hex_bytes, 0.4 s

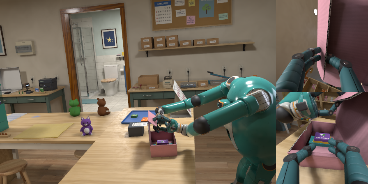R 115 645 1726, -3 31 -95, -99 -15 -1, 33, tips 0 -25 146, 12 24 147, -12 25 147. L 63 533 1592, -94 -34 4, -34 94 1, 0, tips 0 8 145, 12 -9 146, -12 -9 146. Base. Camera 732, -2 21 98, 100 8 0

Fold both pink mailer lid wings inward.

800800800800800800C0180081F7F38007E47FA8007ED7F97F579C7A573080B80AFFF80082D8178007AC8328007AA82B800800800
